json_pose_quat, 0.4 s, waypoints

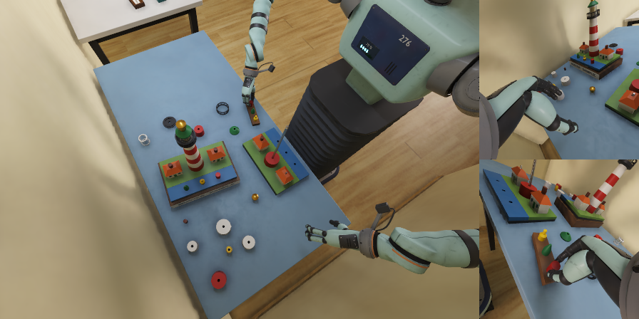R 322 -254 35, -12 23 -97, 89 45 0, 6, tips 13 25 104, 13 50 105, 5 37 59. L 458 302 200, -13 -42 -90, -96 30 0, 59, tips 13 -3 105, 18 -75 106, 4 -75 105. Base. Camera 712 222 819, -24 -31 -92, -85 52 5
{"right": {"position": [0.322, -0.254, 0.035], "rotation": [0.111, -0.518, -0.845, -0.069], "gripper": 0.006, "thumb": [0.013, 0.025, 0.104], "index": [0.013, 0.050, 0.105], "middle": [0.005, 0.037, 0.059]}, "left": {"position": [0.458, 0.302, 0.200], "rotation": [0.182, 0.578, -0.784, 0.133], "gripper": 0.059, "thumb": [0.013, -0.003, 0.105], "index": [0.018, -0.075, 0.106], "middle": [0.004, -0.075, 0.105]}, "base": [0.000, 0.000, 0.000]}

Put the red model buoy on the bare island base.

{"right": {"position": [0.321, -0.254, 0.038], "gripper": 0.000, "thumb": [0.014, 0.037, 0.101], "index": [0.015, 0.038, 0.101], "middle": [0.005, 0.037, 0.055]}}
